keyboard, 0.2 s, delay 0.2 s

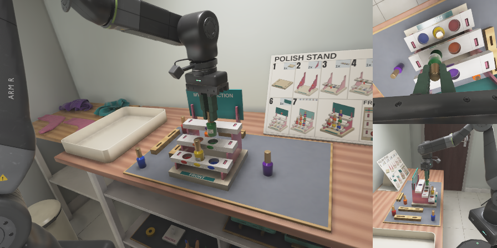R 27 246 576, 0 100 0, -68 0 74, 15. Base. Camera 436, -7 41 91, 99 16 0

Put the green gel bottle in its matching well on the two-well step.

> f1 x15
